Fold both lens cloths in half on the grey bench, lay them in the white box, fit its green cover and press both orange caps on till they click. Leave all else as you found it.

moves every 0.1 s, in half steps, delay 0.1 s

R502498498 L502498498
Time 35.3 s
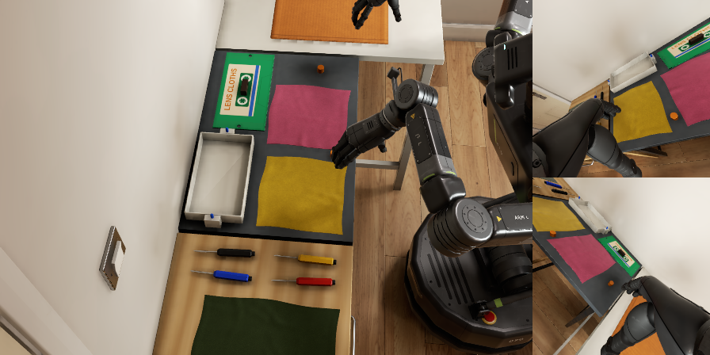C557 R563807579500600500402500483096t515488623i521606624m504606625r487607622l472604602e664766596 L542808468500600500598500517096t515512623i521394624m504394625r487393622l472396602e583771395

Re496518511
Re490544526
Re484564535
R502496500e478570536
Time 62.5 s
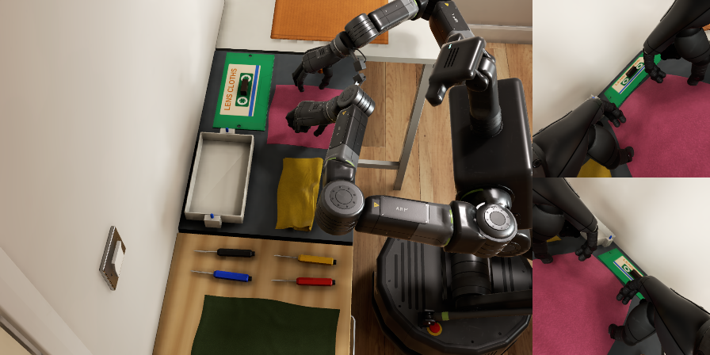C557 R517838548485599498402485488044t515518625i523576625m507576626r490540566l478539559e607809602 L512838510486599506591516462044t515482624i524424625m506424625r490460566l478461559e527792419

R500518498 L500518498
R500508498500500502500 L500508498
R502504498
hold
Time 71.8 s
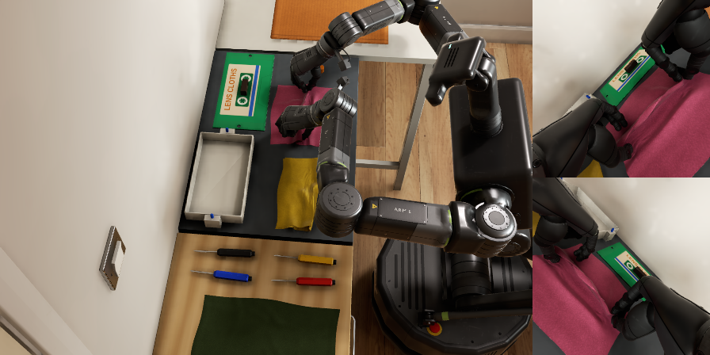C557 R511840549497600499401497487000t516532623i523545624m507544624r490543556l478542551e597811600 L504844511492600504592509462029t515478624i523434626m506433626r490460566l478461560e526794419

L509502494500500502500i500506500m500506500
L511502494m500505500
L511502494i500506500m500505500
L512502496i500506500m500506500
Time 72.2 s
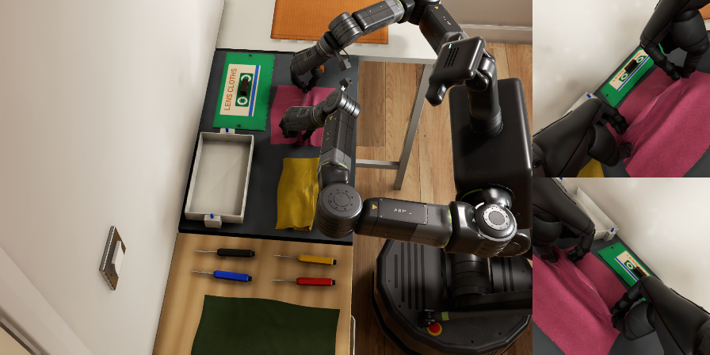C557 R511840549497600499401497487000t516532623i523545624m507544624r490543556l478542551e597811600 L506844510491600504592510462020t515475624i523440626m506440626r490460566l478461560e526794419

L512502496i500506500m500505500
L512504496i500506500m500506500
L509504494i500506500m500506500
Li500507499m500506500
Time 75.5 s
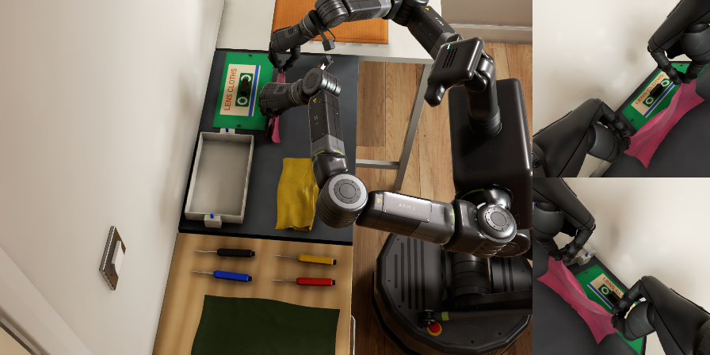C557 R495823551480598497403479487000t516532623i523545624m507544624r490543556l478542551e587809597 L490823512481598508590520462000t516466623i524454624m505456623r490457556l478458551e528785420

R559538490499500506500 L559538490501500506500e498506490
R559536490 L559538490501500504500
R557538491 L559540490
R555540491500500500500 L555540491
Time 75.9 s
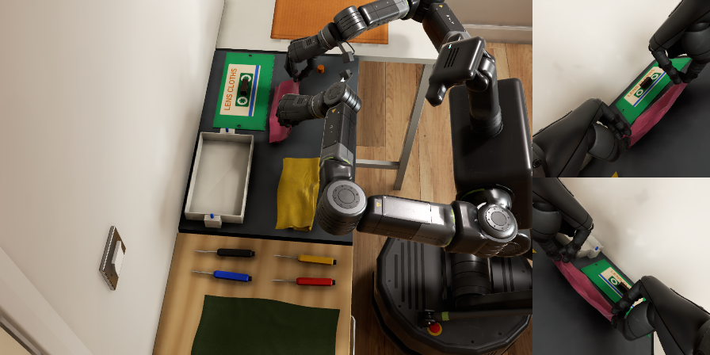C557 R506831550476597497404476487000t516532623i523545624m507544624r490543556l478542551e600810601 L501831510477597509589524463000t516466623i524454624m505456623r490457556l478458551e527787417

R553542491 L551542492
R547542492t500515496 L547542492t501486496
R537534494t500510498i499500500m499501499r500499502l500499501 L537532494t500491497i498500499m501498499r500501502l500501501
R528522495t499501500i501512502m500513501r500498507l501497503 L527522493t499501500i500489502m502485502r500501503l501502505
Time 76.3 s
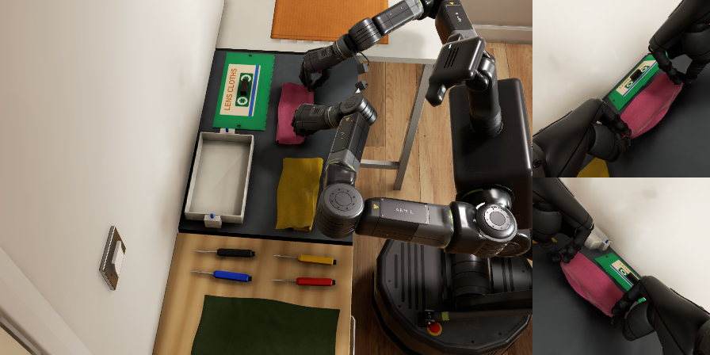C557 R516840548476597497404476487000t516532624i523545624m507544624r490543556l478542551e611808603 L511840509477597509589524463000t516466623i524454624m505456623r490457556l478458551e527792417

R517508495t499494501i501520502m501519501r500498506l501498507 L517510495t499508501i500481502m501477502r500502508l500501506
R513502496t499491501i501521501m500522501 L514502498t499511501i501482501m501479501r500501505l501502507
R516498497499500496500i500515499m499514501r500500502l500500505 L518498497499500496500i499486499m500487500e501494506
R524498496501500494500r500500502l500500502 L524498496499500494500i499494499r500500502e501492506
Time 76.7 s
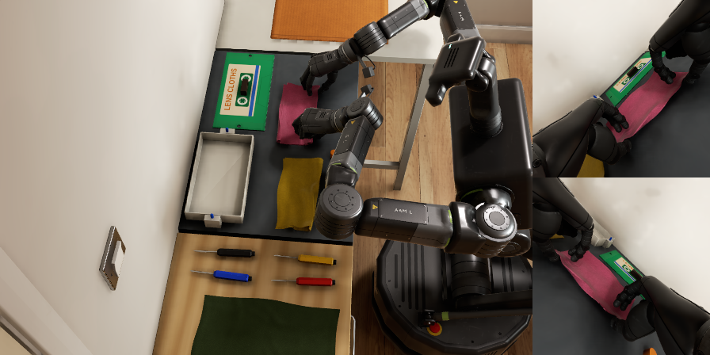C557 R520842548476597497404476487022t515527624i524564626m507565625r490541562l479539558e615807603 L514842508478597509590524463023t515473624i525436626m506434625r490459563l479460557e526794418

R527496493501500492500t500499500r500500502l500500502 L528496495497500492500m500499501l500500501
R527496493501500492500r500500502 L528496495497500492500r500500502l500500501
R521496494501500494500r500500502 L522498496497500494500r500500502
R514498498501500496500 L515498495499500496500
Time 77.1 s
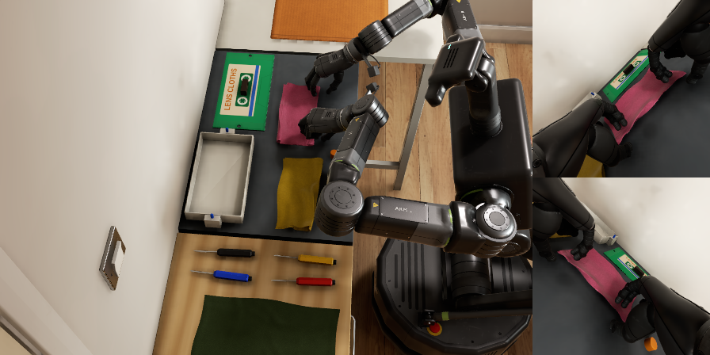C557 R525842547481598497403481487028t515525625i524569626m506569626r490541564l478539560e617806604 L519842508482598507591519462029t515475624i523432625m506431626r490459564l479461559e527792419

R508498497 Lr500501501
L504498497
hold
hold
hold
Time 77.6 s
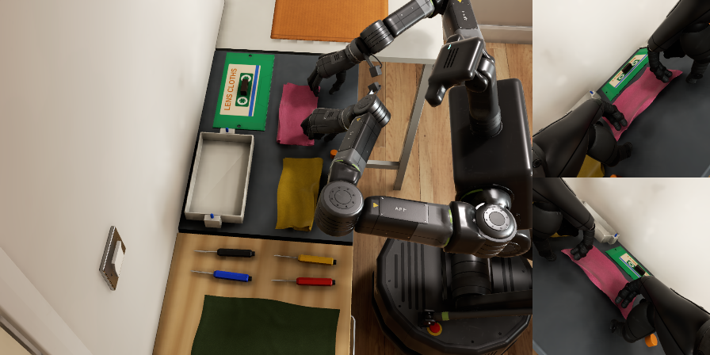C557 R526842547483598497402482487028t515525625i524569626m506569626r490541565l478539560e618805604 L521842508484598507591518462029t515475624i523432625m506431626r490460566l479461560e527793419

R500486500501500496500 L500486498497500494500
R498474500502500489500 L498472500494500491500
R494464499504500485500 L494462501494500487500
R489464498503500483500t500498500i500502500m500502500 L492464499493500485500t500502501i500497501m500497500
R484474501502500488500t500497500i500503500m500503500 L486474498496500488500
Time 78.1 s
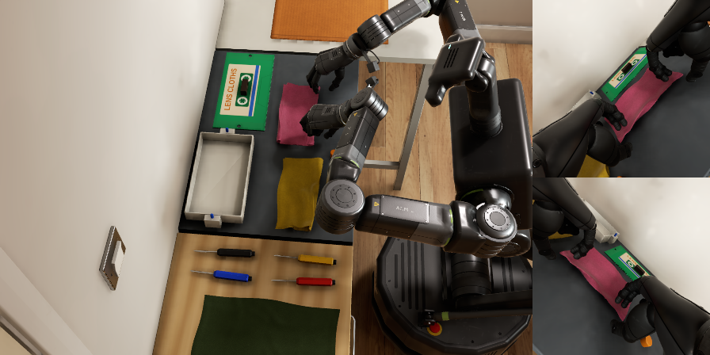C557 R526839547488599498402488487028t515525625i524569626m506569626r490541565l478539560e613807603 L520838508489599504592511462029t515475624i523432625m506431626r490460566l479461560e527791419

R482486501501500494500 L482488499i500497500
R486496502 L486496498500500498500t500501500
R492496499 L492496499
hold
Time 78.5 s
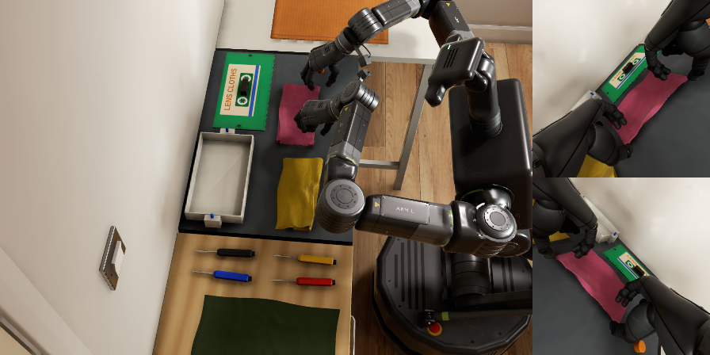C557 R523835548495600499401494487034t515523625i524571626m506571626r490541565l478539560e606809602 L518836508495600502592506462034t515477625i523429626m507429626r490460566l479461560e527790419

R500498498 L500498500
hold
hold
hold
R493508493 L502508500e500500502
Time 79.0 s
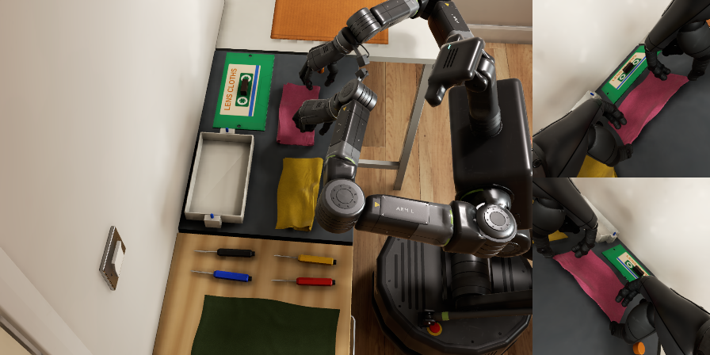C557 R522835548494600499401494487034t515522625i524572626m506571626r490541565l478539560e606809602 L517835508495600502592505462034t515478625i523428625m507429626r490460566l479461560e527790419

R486518490 L502520502502500502500e501504504
R489530492 L500532502e499516504
R495532497 L500536500
R500528498 L502530500
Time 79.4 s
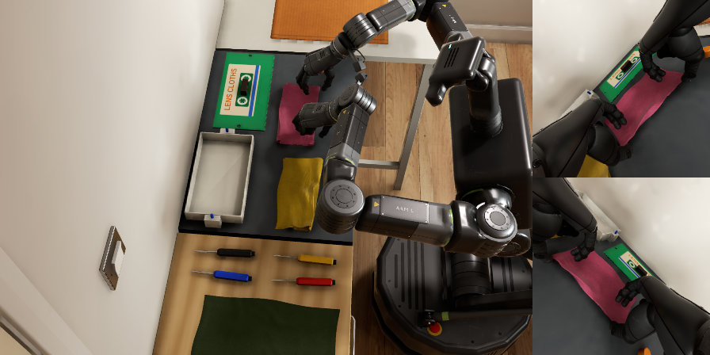C557 R520840547495600499401494487034t515522625i524572626m506571626r490541565l478539560e604810602 L516840509494600503592506462034t515478625i523428625m507429626r490460566l479461560e527791419

R502518498 L502520498
R502508498
hold
L502502498
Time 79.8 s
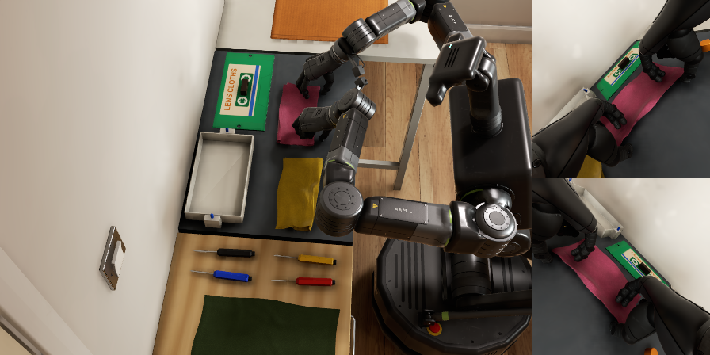C557 R520844547494600499401494487034t515522624i524572626m506571626r490541565l478539560e605811602 L517844509494600503592506462034t515478624i523428625m507429626r490460566l479461560e527794419

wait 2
L496500499
L490500500
L484500499
Rt500503500i500496500m500496500 L480500499500500502500t500495500i500503500m500503500
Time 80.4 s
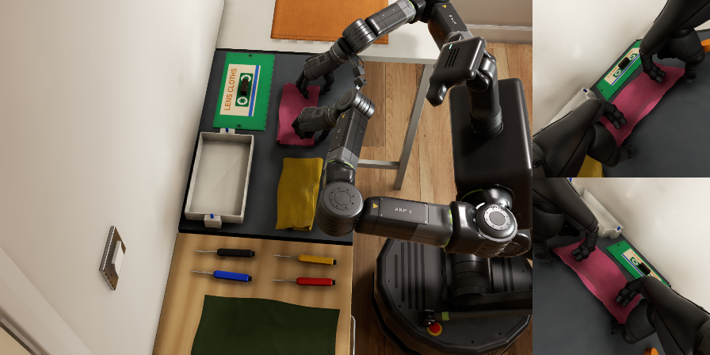C557 R520844547494600499401494487034t515522624i524572626m506571626r490541565l478539560e605811602 L516844509495600503592506462037t515480625i523428625m507429626r490460566l479461560e527794420

R498498498500500502500t500506500i500494500m500494500 L484500499501500504500t499493500i500505500m500506500
R496498501499500504500i500494500 L489500498t499493500
R494500501499500506500t500506500i500493500m500494500 L491500497501500506500t499492499i500505500m500506500
R496500503499500506500t500506500i500493500m500494500 L491502495503500506500t500492499i500505500m500506500
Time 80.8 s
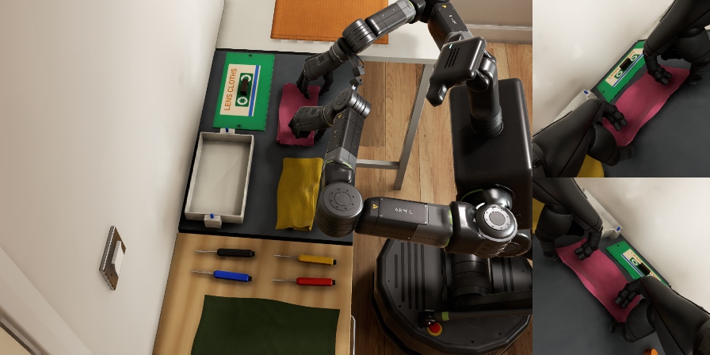C557 R519844547493600499401493487026t515525625i524566626m506566626r490541565l478539560e605811602 L513843509494600503592507461030t515478625i523433625m506433626r490460566l479461560e526794419

R496500501501500506500i500493500m500494500 L493502495503500506500t500492499i500505500m500506500
R494502503501500506500t500508499i500493499m500494499 L493502495i500505500m500506500
R492502501500500502500t499508499i500493499m500494499 L493500497t499494500i500505500m500506500
R492502503i500494500m500494500 L491500497t499494500i500505500m500506500
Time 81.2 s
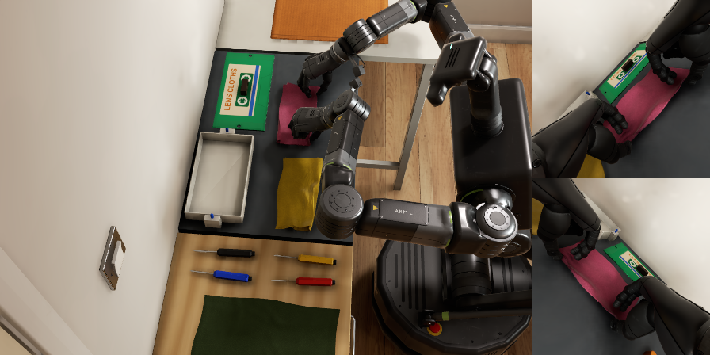C557 R518843547490599499401490487017t515527625i524558626m506560626r490541565l478539560e606811602 L512843509491599504592510461018t516472625i524438625m506440626r490460566l479461560e526795418

R490500502501500494500t499507499i500495500 L489500498497500494500t499494500i500505500m500506500
R492498501502502489500t499507499i500495500m500495500 L489500498494500491500t499493499i500505500m500506499
R490498502502500486500t499506500i500494499m500495500 L489498498494500487500t499493499i500505500m500506499
R494496501502500488500t499505500m500494500 L493496497496500488500t499493500i500506500m500506500
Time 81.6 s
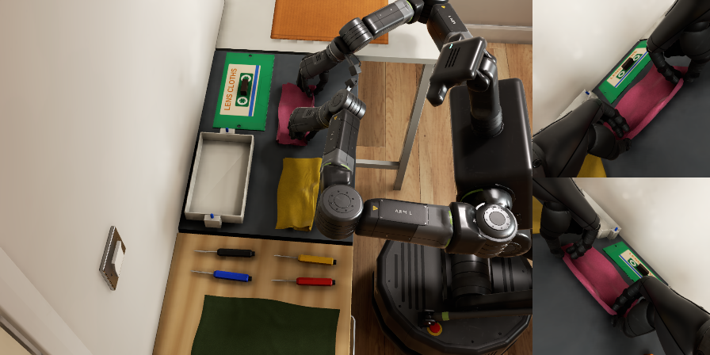C557 R516844548494600499401494487003t516534624i524552626m506554626r490541565l478539560e603812601 L510844509494600502592506461007t516468625i524444626m507447626r490460566l479461560e526795418

R496494499503500491500t500505500i499496499m500495500e481496497 L496494499497500492500t500494500i500506500
R500496498501500496500t499508499 L500496498499500496500t500494500i500506499
R500496500 Lt500491499i500505498
R500496500t500508498i499496499m500497498l500500499 L500496498t500491499e500492502
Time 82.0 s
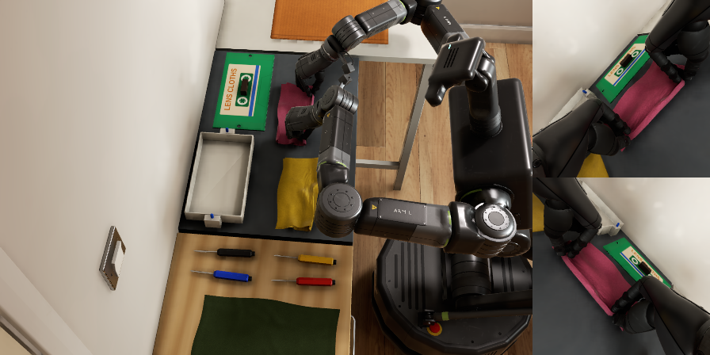C557 R515843548501600500401501487000t516536625i524549625m506549626r490541565l478539560e599811601 L509843509500600500592500461000t515463626i524449626m507452626r490460566l479461560e526795419

R500488498t501513496i498493498m499494497r500500498l501500498 L502488500t500491499
R498476498500500502500t501518493i497491496m499491495r500500497l501500497 L504478499501500504500t500493498i499501500m499504498
R493460497499500506500t501518493 L502462500501500506500t500488495i498505498m499506496r500500498l500499498
R489450498500500510500r500500497l501500497 L498452498504500510500t501481493i497509497m499509495r500500497l501500497
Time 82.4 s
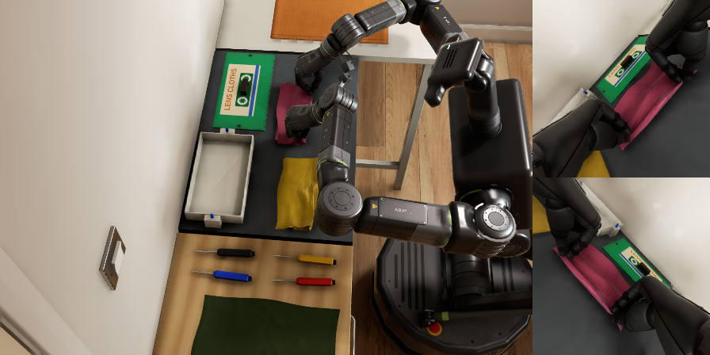C557 R515841548501600500401501487000t515539625i524547625m506547625r490541564l479539558e598811601 L509841509500600500592500461000t516459626i525451625m507451627r490460566l479461560e526793419

R489454498500500510500i497493497r500500497 L492454499504500510500i497509496m499509495l501500497
R490466500499500508500l500500498 L490464500503500508500r500500497l501500497
R494480499r500500497l500500498 L494482499r500500497
Rl500500498 Lt499499499i499497501m498497499l500500498
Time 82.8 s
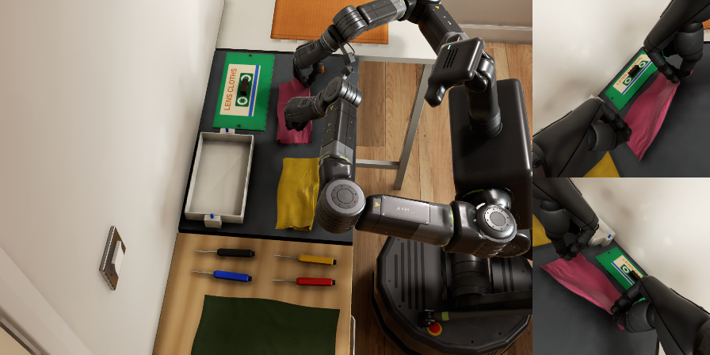C557 R513834548495600499401495487000t515539625i525547625m507547625r490540561l479539555e597810600 L507834509495600502592506461000t516458625i525453625m508452626r491460563l479461557e527789419

Rr500501497l500501498 Lr499499500l500499500
Rl500501498 L502496498r499499503l500500502
Rl500501498 Lt500497499i499501500m500501500l500500503
Rr499501499 Lt500496498i499502499m500502499r500500503
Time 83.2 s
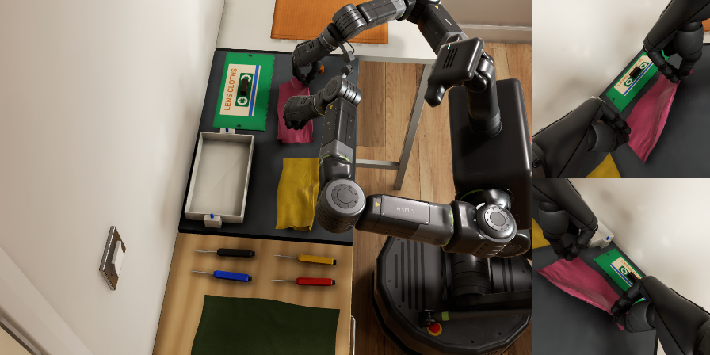C557 R512832549494600499401494487000t515539625i525547625m507547625r490541558l479540553e597810600 L507833509494600502592506461000t515458625i524449626m506449625r490459561l479460556e527789418

Rl500501499 Li499502499r500500501
Rr500501499 Lt500497499i499501499m500501499
Rr500501499 Lt500495499
Lm500501500
Rr500501499 Lm500501500
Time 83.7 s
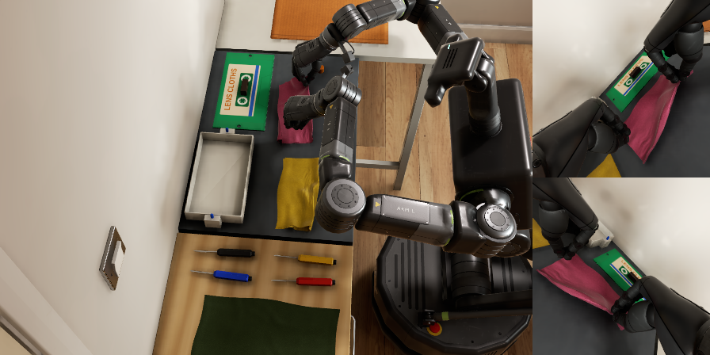C557 R512832549494600499401494487000t515539625i525547625m507547625r490542556l478541551e597810600 L507832509494600502592506461000t515459625i523452625m506450625r490459564l479460558e527788418

Lt501496499i501499500m500501500
hold
Lt500497498i501498500
Lt500497499m500500499r500500501l500500501
hold
Lt500496499m500501500
Lm500501500
Lr500500499l501500499
hold
hold
hold
Lr500500501
Lt500497499l500500501
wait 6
Lr500500499l500500499
hold
hold
hold
R502500500 L500500500503500504500i502495501
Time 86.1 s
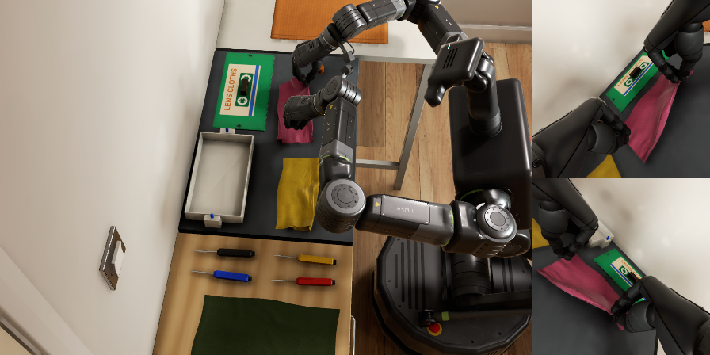C557 R512832549494600499401494487000t515539625i525547625m507547625r490543556l478542551e597810600 L507832509494600502592506461000t514460625i523452625m506450625r490460564l478461558e527789418

R504506499 L498502500503500506500t500501499i502493501m500497500r500500501l501500501
R508512499 L494506501503500508500t500510500i503486502m500488501
R512518496 L490506502504500512500t499518500i502480501m501481501r500500502l500500501
R512520496500500502500 L488508504506500513500t500518500i500481501m500482500l500500501
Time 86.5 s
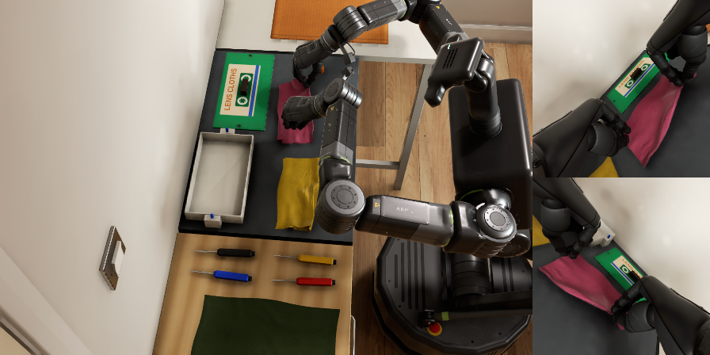C557 R513834549494600499401494487000t515539625i525547625m507547625r490543556l478542551e598810601 L505833510490599504592511461004t515464624i525446627m507444625r490460565l479461559e527789418

R512522496 L488508504507500515500i500486499
R512522498 L488510504507498515500i499493498
R512522498 L488512504507498515500t500501500
R510516498 L492520503506500511500i499499499e498512502
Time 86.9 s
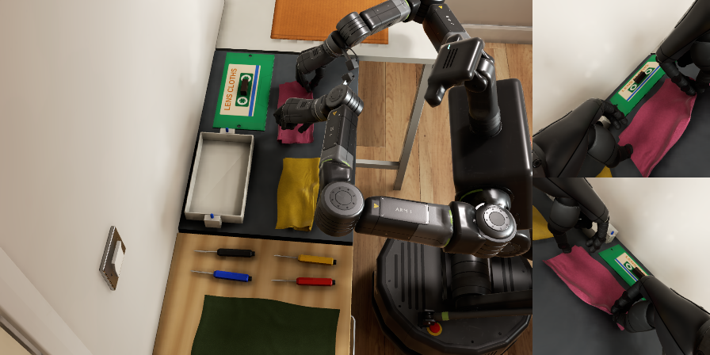C557 R515839548493600499401493487000t515539625i525547625m507547625r490543556l478542551e601811601 L503835511481598508590520462034t515478624i525429627m507429625r490460566l479461559e527791418

R508510497 L496528503t500499500i499500500e498514502
L498528500e498516502
L500524498e499516504
L500514498500500502500e500510502
